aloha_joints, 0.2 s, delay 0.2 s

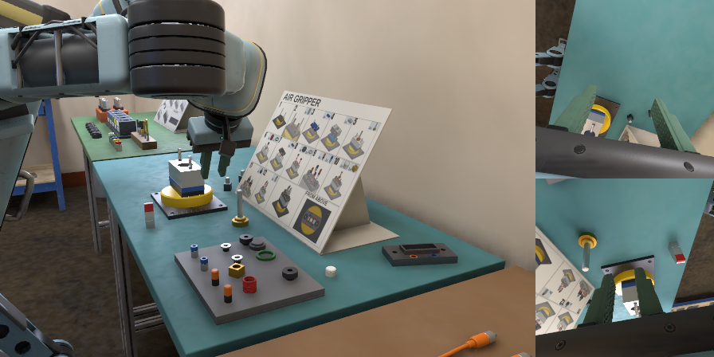R joints 123 56 -106 122 105 -53 149, 421 -144 143, 1 51 -86, -100 1 0, 25. L joints 127 65 -77 106 -77 111 -36, 442 362 304, 0 0 -100, 99 17 0, 68. Torso joints 434. Base. Camera 135 -989 381, 42 87 -28, 90 -43 -1
[2.209, 1.129, -1.351, 1.852, -1.347, 1.943, -0.621, 0.62, 2.148, 0.975, -1.855, 2.125, 1.836, -0.924, 2.603, 0.23, 0.434, 0.000, 0.000, 0.000]

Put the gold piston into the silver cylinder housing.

[2.212, 1.130, -1.349, 1.852, -1.345, 1.944, -0.621, 0.62, 2.257, 0.694, -1.881, 1.934, 1.852, -1.145, 2.601, 0.23, 0.433, 0.000, 0.000, 0.000]
